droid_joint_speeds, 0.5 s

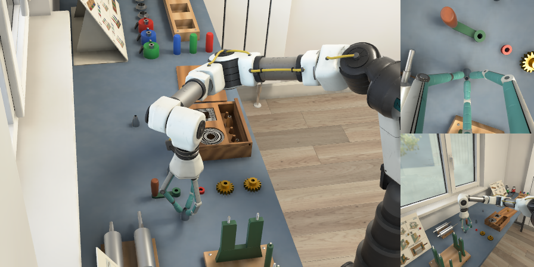R joints 58 58 -49 98 -107 102 62, 515 -302 35, 0 0 -100, -87 49 0, 13, tips 0 -14 198, 10 6 198, -10 6 198. Torso joints 310. Base. Camera 1167 669 1287, -44 -62 -64, -83 56 3

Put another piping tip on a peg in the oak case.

[0.00, 0.00, 0.00, 0.00, 0.00, 0.00, 0.00, 0.93, 0.000, 0.005, 0.002, 0.003, 0.001, 0.005, 0.001, 0.000, 0.003, 0.000, 0.000, 0.000, 0.000]
